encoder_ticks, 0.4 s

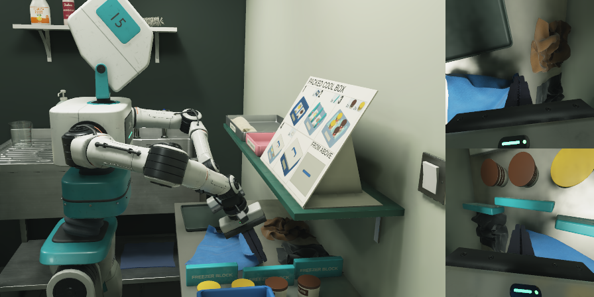R joints 95 46 -119 105 -121 50 -14, 548 -216 55, 44 6 -89, -90 5 -44, 2. L joints 85 17 -113 97 -133 61 9, 538 19 36, 52 -10 -85, 85 3 52, 3. Torso joints 403. Base. Camera 304 -1348 673, 10 97 -24, 99 -10 1
3124,2576,698,3246,675,2621,1886,2,3020,2243,767,3157,536,2746,2148,3,403,0,0,2048

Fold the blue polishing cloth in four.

3082,2525,697,3153,659,2602,1879,0,2989,2203,752,3101,450,2751,2187,0,403,0,0,2048
